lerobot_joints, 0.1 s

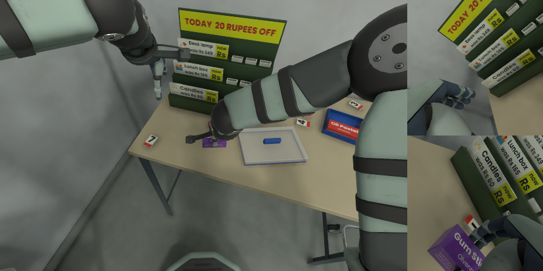R joints 137 1 40 114 41 9 15, 500 -51 75, 0 0 -100, 100 -1 0, 35, tips 13 15 104, 20 62 105, 5 63 105, -8 34 49. L joints 152 15 52 98 56 -20 -9, 524 90 279, 0 0 -100, -100 0 0, 81, tips 13 10 103, 18 -89 104, 3 -89 105, -11 -90 102. Torso joints 690. Base. Camera 129 -2 566, 62 -2 -79, -4 -100 0
{"right_j1.pos": 136.7, "right_j2.pos": 1.1, "right_j3.pos": 40.4, "right_j4.pos": 114.0, "right_j5.pos": 40.9, "right_j6.pos": 8.7, "right_j7.pos": 14.6, "right_grip.pos": 43, "right_thumb_x.pos": 12.7, "right_thumb_y.pos": 15.0, "right_thumb_z.pos": 104.2, "right_index_x.pos": 20.2, "right_index_y.pos": 62.4, "right_index_z.pos": 105.1, "right_middle_x.pos": 5.4, "right_middle_y.pos": 62.5, "right_middle_z.pos": 105.4, "right_ring_x.pos": -8.0, "right_ring_y.pos": 34.0, "right_ring_z.pos": 49.3, "left_j1.pos": 152.4, "left_j2.pos": 15.0, "left_j3.pos": 51.6, "left_j4.pos": 97.9, "left_j5.pos": 55.9, "left_j6.pos": -20.2, "left_j7.pos": -9.4, "left_grip.pos": 100, "left_thumb_x.pos": 12.6, "left_thumb_y.pos": 10.3, "left_thumb_z.pos": 103.3, "left_index_x.pos": 17.7, "left_index_y.pos": -89.0, "left_index_z.pos": 104.3, "left_middle_x.pos": 3.4, "left_middle_y.pos": -89.5, "left_middle_z.pos": 105.3, "left_ring_x.pos": -10.6, "left_ring_y.pos": -90.1, "left_ring_z.pos": 102.1, "t1.pos": 689.8, "forward.pos": 0.0, "left.pos": 0.0, "turn_left.pos": 0.0}

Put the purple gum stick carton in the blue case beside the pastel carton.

{"right_j1.pos": 140.1, "right_j2.pos": 11.5, "right_j3.pos": 34.9, "right_j4.pos": 123.1, "right_j5.pos": 35.2, "right_j6.pos": 14.1, "right_j7.pos": 3.9, "right_grip.pos": 25, "right_thumb_x.pos": 13.4, "right_thumb_y.pos": 21.5, "right_thumb_z.pos": 103.0, "right_index_x.pos": 19.3, "right_index_y.pos": 58.9, "right_index_z.pos": 105.0, "right_middle_x.pos": 5.3, "right_middle_y.pos": 59.5, "right_middle_z.pos": 104.8, "right_ring_x.pos": -8.0, "right_ring_y.pos": 34.5, "right_ring_z.pos": 48.7, "left_j1.pos": 152.4, "left_j2.pos": 14.9, "left_j3.pos": 51.6, "left_j4.pos": 97.8, "left_j5.pos": 55.8, "left_j6.pos": -20.2, "left_j7.pos": -9.4, "left_grip.pos": 100, "left_thumb_x.pos": 12.6, "left_thumb_y.pos": 10.3, "left_thumb_z.pos": 103.3, "left_index_x.pos": 17.7, "left_index_y.pos": -89.0, "left_index_z.pos": 104.3, "left_middle_x.pos": 3.4, "left_middle_y.pos": -89.5, "left_middle_z.pos": 105.3, "left_ring_x.pos": -10.6, "left_ring_y.pos": -90.1, "left_ring_z.pos": 102.1, "t1.pos": 689.8, "forward.pos": 0.0, "left.pos": 0.0, "turn_left.pos": 0.0}
